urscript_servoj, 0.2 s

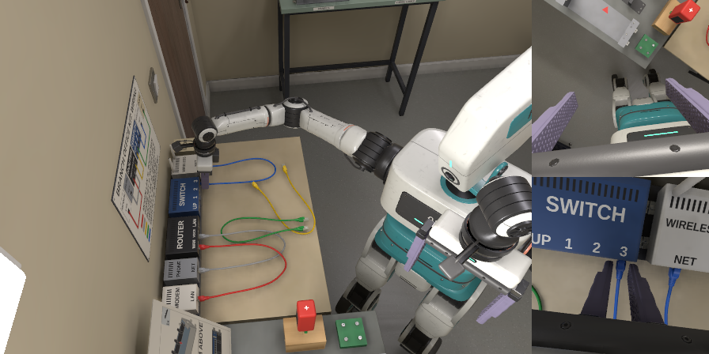R joints -35 75 50 82 72 -94 22, 321 -688 954, 10 -10 -99, -67 -75 0, 22. L joints 163 7 -130 62 -19 111 -139, 361 90 1378, 0 0 -100, 0 -100 0, 128. Torso joints 393. Base. Camera 764 76 2075, -42 -44 -79, -69 73 -4
servoj([-0.6094, 1.3061, 0.8666, 1.4310, 1.2598, -1.6402, 0.3760]) # right
rq_move(211) # right
servoj([2.8500, 0.1250, -2.2712, 1.0828, -0.3236, 1.9415, -2.4260]) # left
rq_move(0) # left
set_torso([0.393])
set_base([0.000, 0.000, 0.0000])

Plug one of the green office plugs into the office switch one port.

servoj([-0.6008, 1.2971, 0.9149, 1.4847, 1.2549, -1.7265, 0.4051]) # right
rq_move(175) # right
set_base([0.000, 0.000, 0.0004])
